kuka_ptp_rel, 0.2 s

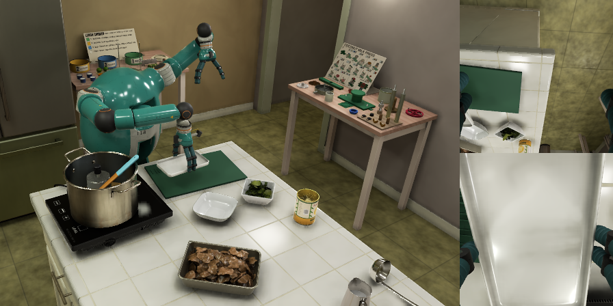R joints 99 53 -73 87 100 -94 72, 506 -146 120, -1 0 -100, 96 -28 -1, 109, tips 0 -65 146, 12 61 147, -12 61 147. L joints 113 111 -55 128 -53 99 122, 279 309 306, 28 -11 -95, 35 94 0, 126, tips 0 75 145, 12 -74 146, -12 -74 146. Torso joints 480. Base. Camera 1594 -1388 1115, -49 71 -50, 80 59 6

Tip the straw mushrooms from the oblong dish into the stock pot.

R: PTP_REL {A1 -0.90, A2 -0.14, A3 -0.20, A4 0.32, A5 -0.69, A6 0.79, A7 0.11}
R: GRIP(94.3)
L: PTP_REL {A1 0.00, A2 -0.05, A3 -0.01, A4 -0.02, A5 -0.02, A6 0.00, A7 0.03}
